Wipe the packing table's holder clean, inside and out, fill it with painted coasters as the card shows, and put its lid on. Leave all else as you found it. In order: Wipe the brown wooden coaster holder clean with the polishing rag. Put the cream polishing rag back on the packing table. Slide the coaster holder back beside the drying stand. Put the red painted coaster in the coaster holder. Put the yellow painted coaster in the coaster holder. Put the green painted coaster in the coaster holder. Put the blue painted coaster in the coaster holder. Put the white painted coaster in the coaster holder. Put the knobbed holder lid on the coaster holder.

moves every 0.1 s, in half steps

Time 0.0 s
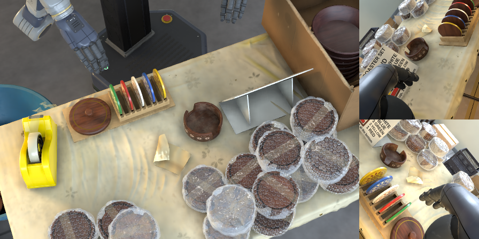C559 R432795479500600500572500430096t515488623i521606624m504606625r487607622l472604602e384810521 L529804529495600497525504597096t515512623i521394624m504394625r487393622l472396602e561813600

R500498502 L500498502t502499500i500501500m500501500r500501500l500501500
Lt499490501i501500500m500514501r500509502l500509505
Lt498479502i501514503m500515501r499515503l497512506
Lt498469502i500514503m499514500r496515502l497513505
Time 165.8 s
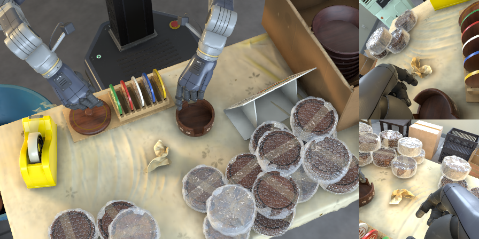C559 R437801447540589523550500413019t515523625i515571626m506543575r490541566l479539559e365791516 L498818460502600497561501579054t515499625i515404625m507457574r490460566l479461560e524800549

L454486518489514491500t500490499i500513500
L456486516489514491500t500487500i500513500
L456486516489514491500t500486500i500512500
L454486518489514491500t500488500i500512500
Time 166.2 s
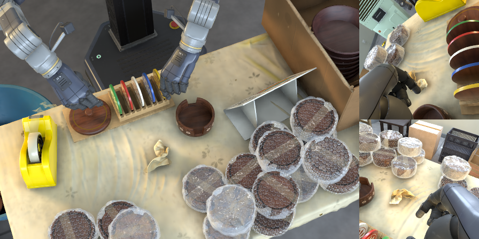C559 R437801447540589523550500413019t515523625i515571626m506543575r490541566l479539559e365791516 L488815462508599488569503572031t515484624i515421625m507457574r490460566l479461560e522803550

L454484518489514491500t500491500i500512500
L456486516489512491500t500492500i500512500
L456486516489512493500t500491500i500505500
L456486518489514493500t500497500i500505500
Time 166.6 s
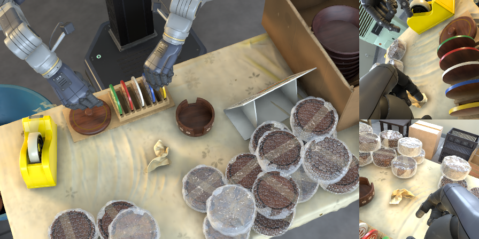C559 R437801447540589523550500413019t515523625i515571626m506543575r490541566l479539559e365791516 L479812465513597478576504564013t515473624i515435626m507457574r490460566l479461560e519805550

L456486518489514491500t500496500
L456486516489514491500t501497499i501506499
L456486516489514491500t500499500i500501500
L456486518489514491500t500499500
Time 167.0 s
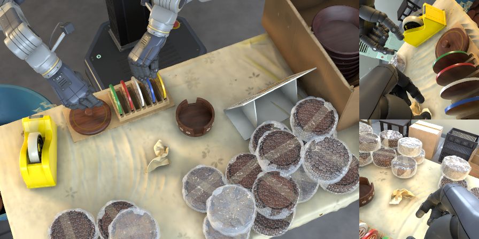C559 R437801447540589523550500413019t515523625i515571626m506543575r490541566l479539559e365791516 L469809468517593469583504556006t515469624i516439625m507457574r490460566l479461560e516805550

L456486518489514491500
L458486516489514491500e492492495
L458486516489514493500
L460492516491512493500
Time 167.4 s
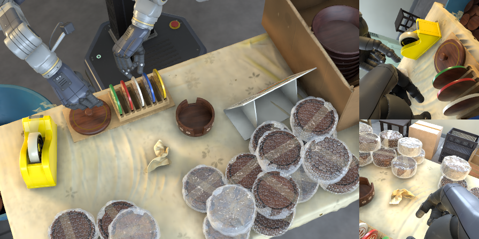C559 R437801447540589523550500413019t515523625i515571626m506543575r490541566l479539559e365791516 L460806471519589459589502546007t515469624i515438626m507457574r490460566l479461560e514805550

L464502515491510493500
L473514512492508495500
L481528508496506498500
L487536507496506498500
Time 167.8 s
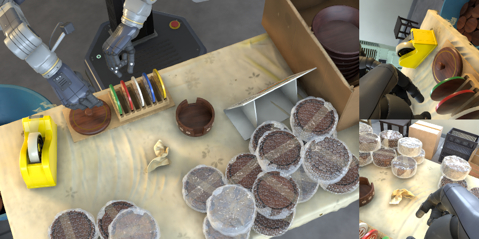C559 R437801447540589523550500413019t515523625i515571626m506543575r490541566l479539559e365791516 L453809473520586453591501541007t515469624i515438626m507457574r490460566l479461560e512807551

L489536507496504496500
L491526505496502498500
L496510504498502500500
hold
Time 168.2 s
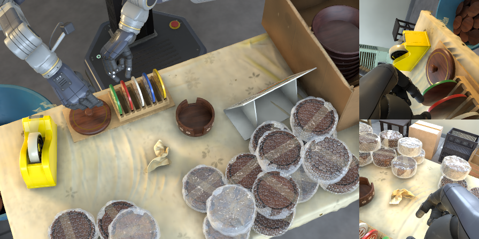C559 R437801447540589523550500413019t515523625i515571626m506543575r490541566l479539559e365791516 L451815473520585451592500538007t515469624i515438626m507457574r490460566l479461560e512810553

hold
hold
L500518504
L500536504
L502540502
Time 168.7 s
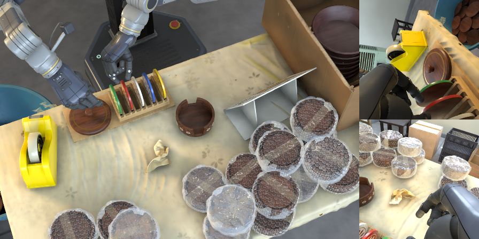C559 R437801447540589523550500413019t515523625i515571626m506543575r490541566l479539559e365791516 L451819473520585451592500538007t515469624i515438626m507457574r490460566l479461560e512812554

L502532502
L502520502
hold
hold
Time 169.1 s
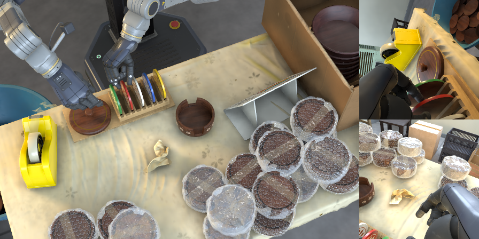C559 R437801447540589523550500413019t515523625i515571626m506543575r490541566l479539559e365791516 L451824473520585451592500538007t515469624i515438626m507457574r490460566l479461560e513815556

hold
L500496504t500495500i501505500
L500494504
Li501506500
Lt499496500i500506500
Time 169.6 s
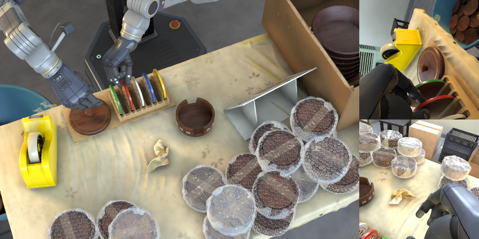C559 R437801447540589523550500413019t515523625i515571626m506543575r490541566l479539559e365791516 L451823473520585451592500538000t515465624i516443626m507457574r490460566l479461560e512814556

Lt499496500i500506500
Lt500499500i500504500
Lt501495498i501506497m500500499l500500499
L502496502t502491497i502510496m500500497r500500497l500500497
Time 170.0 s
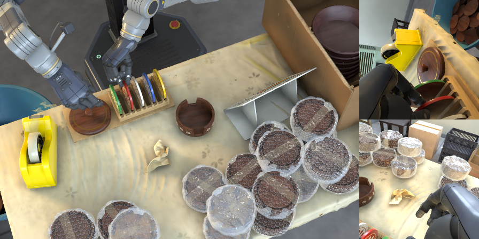C559 R437801447540589523550500413019t515523625i515571626m506543575r490541566l479539559e365791516 L451823473520585451592500538000t515465625i516447626m507457574r490460566l479461559e512814556

L502476502t502487495i502510495l501500497
L502452502t501486495m500500497r500500497
L500426504m500500497r500500497l501499497
L502414502500498500500t501489497m500500497
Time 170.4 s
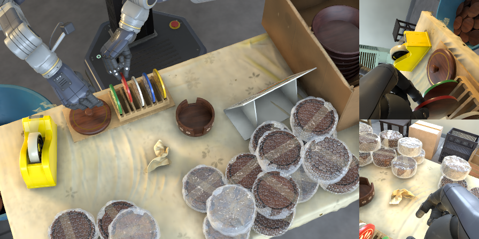C559 R437801447540589523550500413019t515523625i515571626m506543575r490541566l479539559e365791516 L451811473520585451592500538000t515462624i516445625m507457570r491460561l479460555e512810552

L512410499497492506500m500500497r500500497l500500498
L527422494493484511500t502490497i502512496m500500497r500500497l500500498
L549460489486472521500
L568498486481460528500m500500497r499499498l500499498
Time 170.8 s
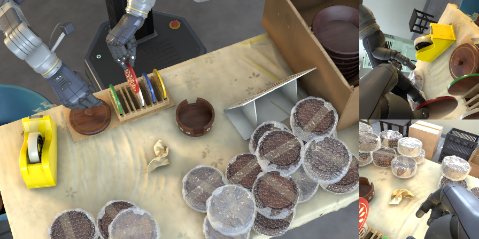C559 R437801447540589523550500413019t515523625i515571626m506543575r490541566l479539559e365791516 L459799471519583448584514552000t515463624i517446626m507457566r491460558l479460553e513806550

L576520483479456532500
L574524483479456532500
L572526483479456532500m500499498r500499499l500499499
L572524483479456530500
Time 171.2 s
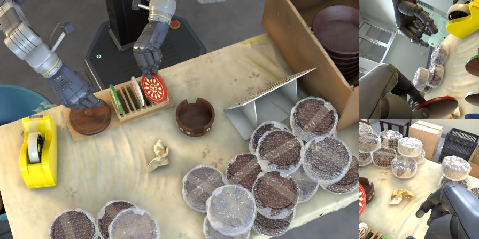C559 R437801447540589523550500413019t515523625i515571626m506543575r490541566l479539559e365791516 L475805466517579442556541572000t515463624i517446626m507456563r490459557l478459551e518821562

L572524483479456530500
L574526483479454530500m500499499r500498499
L574526483479454532500
L572526483479456532500
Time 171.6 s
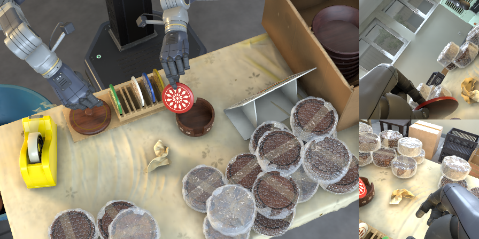C559 R437801447540589523550500413019t515523625i515571626m506543575r490541566l479539559e365791516 L491810462519574436518562577000t515463624i517446626m507455562r490457556l478458551e516831572

L572526483479456530500
L566524484479458528500
L539514492486474517500
L514504499495490506500
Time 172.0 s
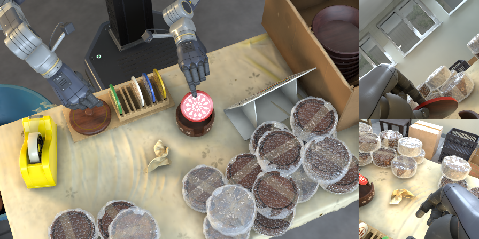C559 R437801447540589523550500413019t515523625i515571626m506543575r490541566l479539559e365791516 L502814459522570432489571570000t515463624i517446626m507455562r490457556l478458551e512834577

hold
hold
L502518502498504504500
L502538504497510510500
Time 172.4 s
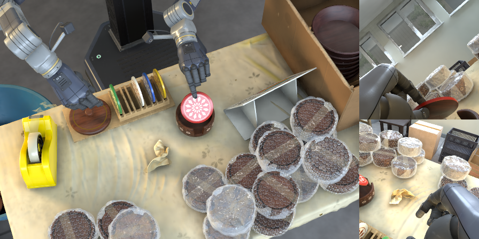C559 R437801447540589523550500413019t515523625i515571626m506543575r490541566l479539559e365791516 L502817459520570432489571570000t515463624i517446626m507455562r490457556l478458551e512835578

L504544504
L502536504
L500534502
L500532502
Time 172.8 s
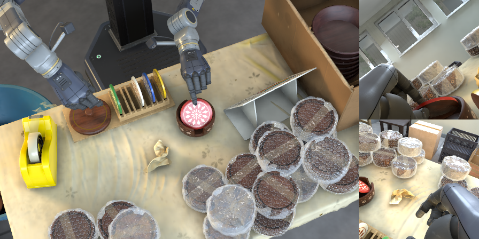C559 R437801447540589523550500413019t515523625i515571626m506543575r490541566l479539559e365791516 L502826459517571431489571570000t515463624i517446626m507455562r490457556l478458551e512837583

L500520502
hold
L502500502500502502500
hold
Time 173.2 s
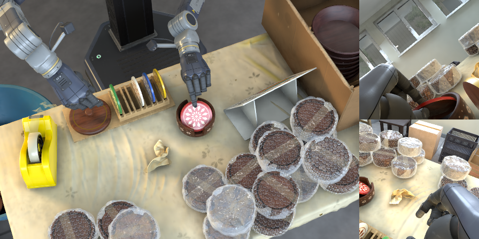C559 R437801447540589523550500413019t515523625i515571626m506543575r490541566l479539559e365791516 L502828459515571431489571570000t515463624i517446626m507455562r490457556l478458551e512838584

L502498502500500500500
L500500504t502492498i501508497
L500506504502500500500t500497499i500503499
L502514504504500500500t500501500i500499500
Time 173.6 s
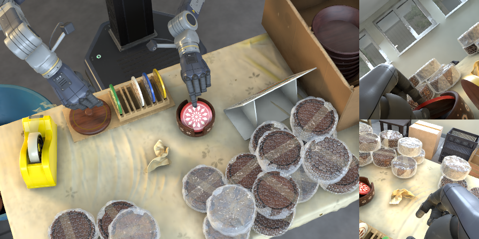C559 R437801447540589523550500413019t515523625i515571626m506543575r490541566l479539559e365791516 L502829459516571432489570570000t515463624i516445626m507455562r490457556l478458551e512838584

L502520504508500503500t500502500i500498500
L501522506514500503500t500503500i500497500
L502522504516502503500t500503500i500496500
L500522504516502503500t500506500i499493500m500501505r500500503l500500503
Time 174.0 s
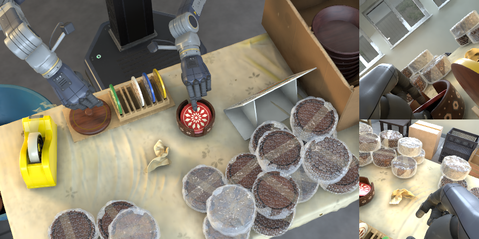C559 R437801447540589523550500413019t515523625i515571626m506543575r490541566l479539559e365791516 L502834460513578439488562577005t515468624i516441626m507455562r490457556l478458551e513837583

L499520506516500505500m500501504r500501504l500501503
L499518508516500505500t500503500i499497500m500501507r500502507l501502506
L501512514514502503500m499500504r500501504l500501503
L498506520512502501500m499499504r499499503l500500503
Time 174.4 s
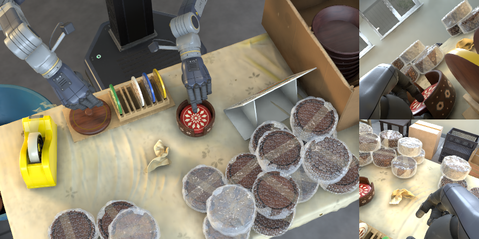C559 R437801447540589523550500413019t515523625i515571626m506543575r490541566l479539559e365791516 L502838462511585448487553584010t515472624i515437626m506456570r490459563l478460557e513837582

L498502524510500501500m500500502r500500502l500500502
L496492524510500503500m500500502r500500502
L496456518m500500502
L499416510502500498500t500499500m500500502r500501501l500501501
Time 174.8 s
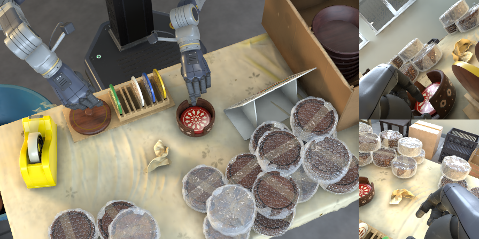C559 R437801447540589523550500413019t515523625i515571626m506543575r490541566l479539559e365791516 L501832466510587452486549586010t515471624i515437626m506456572r490459565l478460559e513836581

L495400512503506494500m500500502r500501501
L487406515503516490500r500501501
L476430520504530482500
L468456523506542474500l501500500
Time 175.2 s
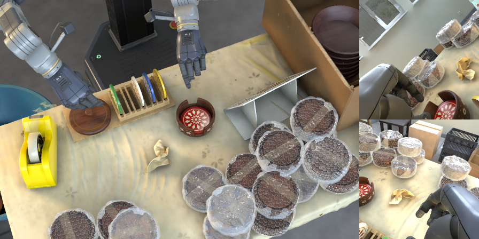C559 R437801447540589523550500413019t515523625i515571626m506543575r490541566l479539559e365791516 L497815469511587453506547588009t515470624i515437626m506456574r490460566l478461559e515832574

L464478525509546469500
L461488527507548469500
L461498527507548470500e525486488
L464502525509548471500
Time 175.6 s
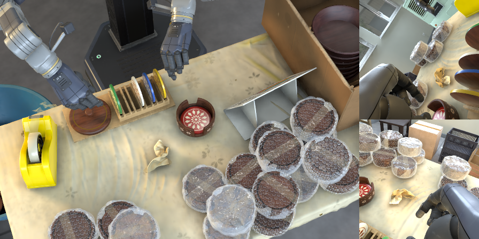C559 R437801447540589523550500413019t515523625i515571626m506543575r490541566l479539559e365791516 L489813475515587453547535581009t515470624i515437626m506456574r490460566l479461559e519829571

L464504525509546471500
L464504525509546471500
L464504525509548471500
L464502525507548470500
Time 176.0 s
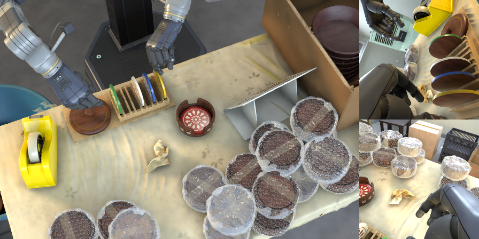C559 R437801447540589523550500413019t515523625i515571626m506543575r490541566l479539559e365791516 L481814479519586452578516560009t515470624i515437626m506456574r490460566l479461559e523825567

L463504527507548470500
L466504525509544473500
L478500516506526482500
hold
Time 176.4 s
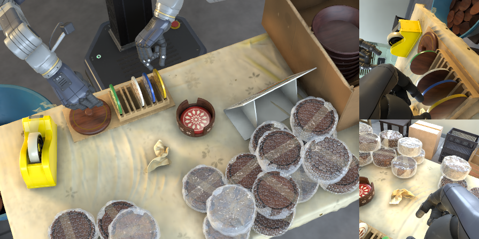C559 R437801447540589523550500413019t515523625i515571626m506543575r490541566l479539559e365791516 L475815483521585451592500539009t515470624i515437626m506456574r490460566l479461559e524820562

L500500504500502500500
L502498502
hold
hold
hold
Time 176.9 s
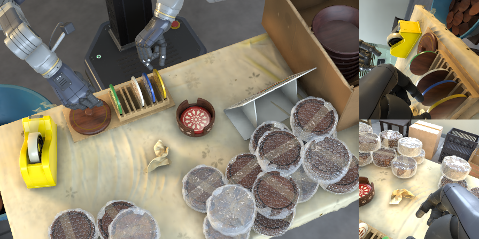C559 R437801447540589523550500413019t515523625i515571626m506543575r490541566l479539559e365791516 L475815483520585451592500538009t515470624i515437626m506456574r490460566l479461559e524820562

L502518502
L502536502
L502542502
L500534502
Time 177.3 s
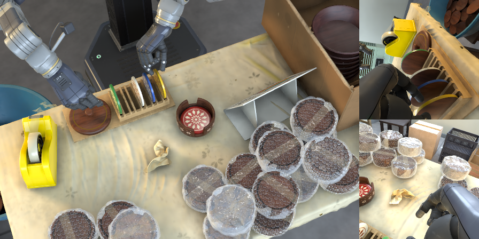C559 R437801447540589523550500413019t515523625i515571626m506543575r490541566l479539559e365791516 L475822483520585451592500538009t515470624i515437626m506456574r490460566l479461559e524823565

L500520502
hold
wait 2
L500496504t500495500i500506500
hold
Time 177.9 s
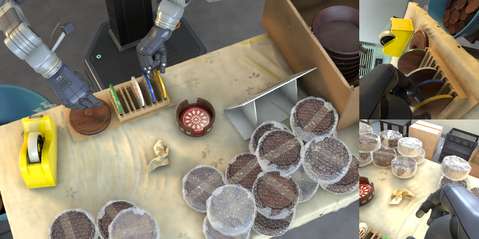C559 R437801447540589523550500413019t515523625i515571626m506543575r490541566l479539559e365791516 L475824483520585451592500538007t515469624i515438626m506456574r490460566l479461559e524824566

L500496502t500495500i501507500
Lt500495500i501507500
L502498502t500496500i501507499
Lt500499500i500503499
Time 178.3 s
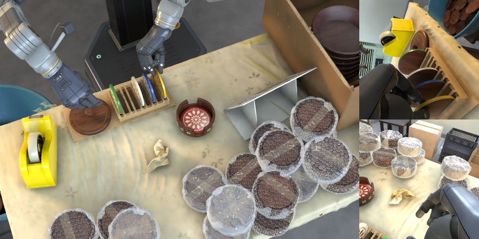C559 R437801447540589523550500413019t515523625i515571626m506543575r490541566l479539559e365791516 L475823483520585451592500538000t515464625i516445626m506456574r490460566l479461559e524824566

Lt501495498i501506498
L502496502t501490496i502510496m500501497r500500497l500500498
L500476502t501488495i502513495m500500497
L500452504t501488496m500500497r500500497l501500497
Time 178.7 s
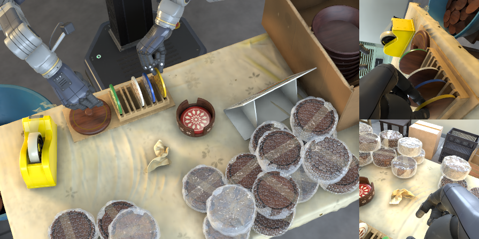C559 R437801447540589523550500413019t515523625i515571626m506543575r490541566l479539559e365791516 L475821483520585451592500538000t515464624i516446626m506456572r490460564l479461558e524823565

L500428504m500500497r500500497
L502414502m500500497r500500497l501499497
L509412495495492506500m500500497r500500497
L517424490493482513500
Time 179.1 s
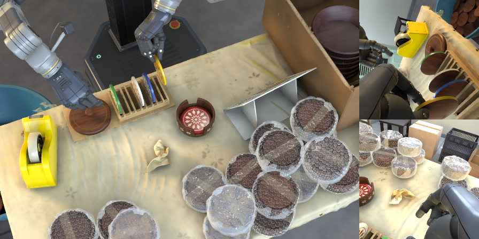C559 R437801447540589523550500413019t515523625i515571626m506543575r490541566l479539559e365791516 L475805482520584450591502541000t515463624i516446626m506456568r490460560l479460554e524815558

L528460481486470523500m500500497r500499497l500500498
L537496471481460528500
L541518468479456530500
L541524468479456532500m500499497r499499499l500499499
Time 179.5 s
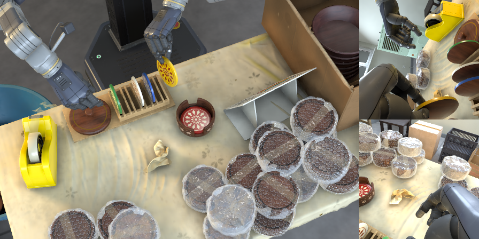C559 R437801447540589523550500413019t515523625i515571626m506543575r490541566l479539559e365791516 L482801476518582446575525562000t515463624i516447626m506456565r490459558l479460552e523820562

L539526469479456532500
L539526469479456530500
L539524469477456530500r500499499l500499499
L539526469477456530500
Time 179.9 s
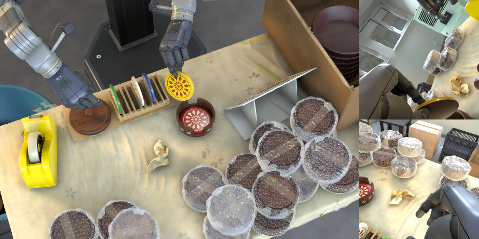C559 R437801447540589523550500413019t515523625i515571626m506543575r490541566l479539559e365791516 L491807468518577439542550576000t515463624i516447626m506455563r490458557l478459552e519830572

L539526469479456532500
L537524467479456532500
L537524467479456530500
L535524471479458528500
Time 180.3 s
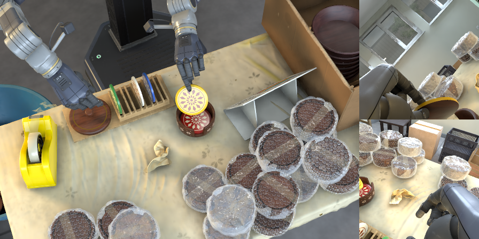C559 R437801447540589523550500413019t515523625i515571626m506543575r490541566l479539559e365791516 L500812461520573434503567575000t515463624i516447626m506455563r490458556l478458551e512834577

L520514484486474519500
L506504497
L502498502498498500500
hold
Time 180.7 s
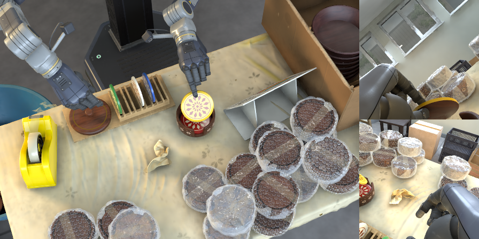C559 R437801447540589523550500413019t515523625i515571626m506543575r490541566l479539559e365791516 L502814458522570432489571570000t515463624i516447626m506455563r490458556l478458551e509834578

hold
L502516502500504504500
L504534502499508508500
L504538502
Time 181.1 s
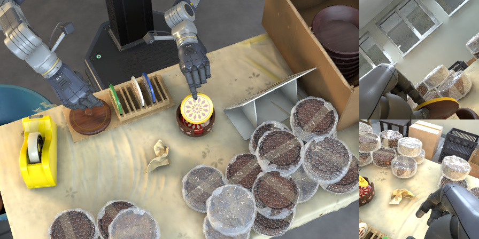C559 R437801447540589523550500413019t515523625i515571626m506543575r490541566l479539559e365791516 L502818458519571432489571570000t515463624i516447626m506455563r490458556l478458551e510836580

L502530502
L500528502500500502500
L500528502
L502516502
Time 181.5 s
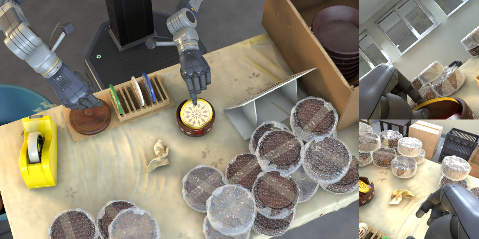C559 R437801447540589523550500413019t515523625i515571626m506543575r490541566l479539559e365791516 L502825458517571431489571570000t515463624i516447626m506455563r490458556l478458551e510837582

L502504502
hold
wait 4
L502500500
hold
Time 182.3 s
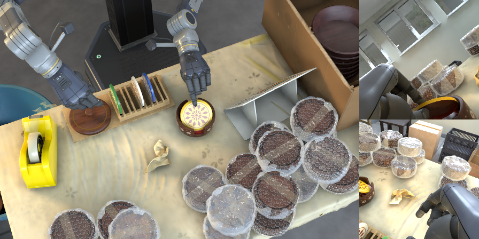C559 R437801447540589523550500413019t515523625i515571626m506543575r490541566l479539559e365791516 L502826458517571431488571570000t515463624i516447626m506455563r490458556l478458551e510837582

hold
hold
L501508506t501494498i501506498
L501516508504502500500t499500500i500501500
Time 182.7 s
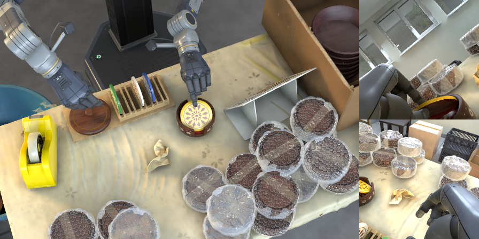C559 R437801447540589523550500413019t515523625i515571626m506543575r490541566l479539559e365791516 L502827459517571432489570570000t515464624i516446626m506455563r490458556l478458551e510837583

L501522508510502503500t500501500i500498500
L501522506514502503500t500502500i500497500
L500524504516502503500t500503500i499496500
L500522504516502505500t500505500i499492500m500500502r500501502l500501501
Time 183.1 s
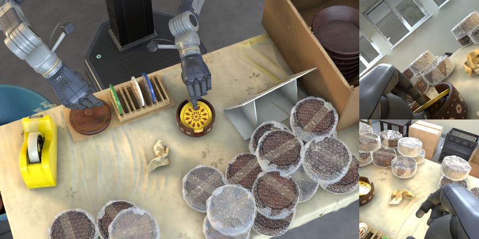C559 R437801447540589523550500413019t515523625i515571626m506543575r490541566l479539559e365791516 L502833460514578439488562577004t514468624i516442626m506455563r490458556l478458551e511837583

L499520506516500505500t501506500i499492500m500503504r500503503l501503503
L499518508516500503500t501504500i500495500m500500505r500501506l501502505
L497512514514502503500i500499500m500502505r500500504l500501503
L498506520512502503500m500500507r500501503l500500502
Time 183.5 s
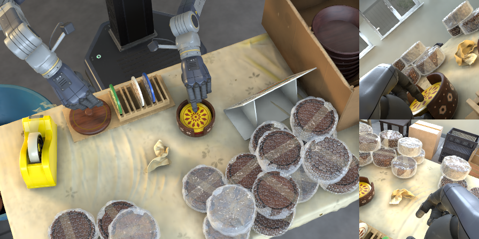C559 R437801447540589523550500413019t515523625i515571626m506543575r490541566l479539559e365791516 L502837462511585448487553584011t515473624i516436626m506457569r490460562l478461556e511836581

L498504524510500503500t500499500r500500502l500500502
L498496524508500501500t500499500r500500502
L498458518506500501500t500498500m500499502r500500502l501500502
L497418510t500498500r500500502
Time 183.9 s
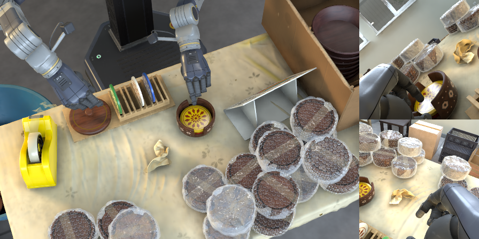C559 R437801447540589523550500413019t515523625i515571626m506543575r490541566l479539559e365791516 L501831466511587453486549586010t515471624i516437626m507456574r490460564l479461558e511836581

L489400507500506496500r500500502l500500502
L477404508503514490500
L453430510506528482500l500500501
L429458507506540474500
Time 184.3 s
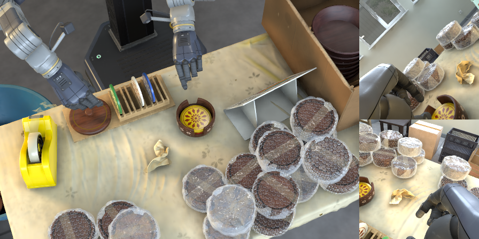C559 R437801447540589523550500413019t515523625i515571626m506543575r490541566l479539559e365791516 L493814467512588453504547588009t515470624i516437626m507456574r490460566l478461559e511831572

L417482506507546470500
L415496506507548470500
L417504508509548471500
L417504508509548469500
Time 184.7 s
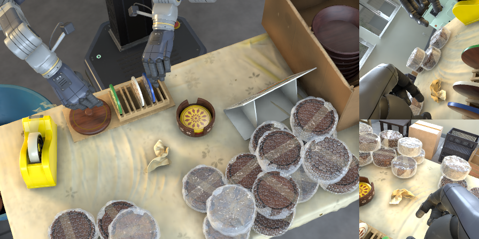C559 R437801447540589523550500413019t515523625i515571626m506543575r490541566l479539559e365791516 L475813468516587454545535582009t515470624i516437626m507456574r490460566l479461559e511826566

L417502506507548469500
L417502506507548470500
L417502508509548471500
L417504508509548471500
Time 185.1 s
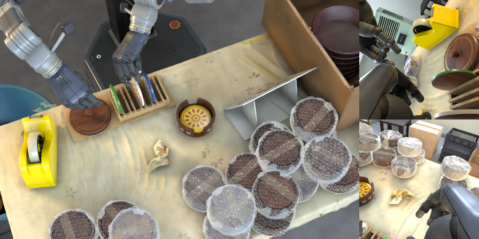C559 R437801447540589523550500413019t515523625i515571626m506543575r490541566l479539559e365791516 L457814469520586453578516561009t515470624i516437626m507456574r490460566l479461559e508818558

L417504508509548471500
L423502507507546472500
L453500506503528484500
L486498505502510496500
